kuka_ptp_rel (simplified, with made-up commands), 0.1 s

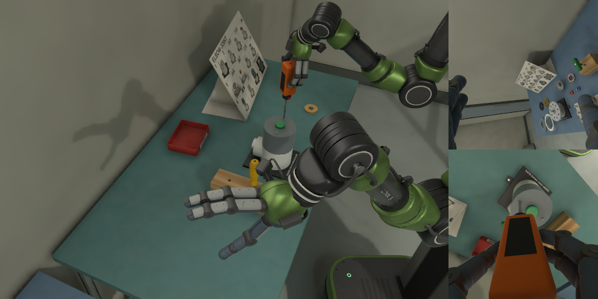R joints 9 3 125 -28 -97 -126, 496 -318 1157, 19 10 -98, -34 94 3, 35, tips 0 -28 144, 12 24 146, -12 24 146. L joints 15 30 110 0 -108 0, 717 392 1361, 92 24 -32, -31 -8 -95, 126, tips 0 75 145, 12 -74 147, -12 -74 147. Torso joints 827. Base. Camera 698 749 1888, 0 -72 -70, -100 -1 0

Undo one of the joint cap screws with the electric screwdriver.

R: GRIP(20.1)
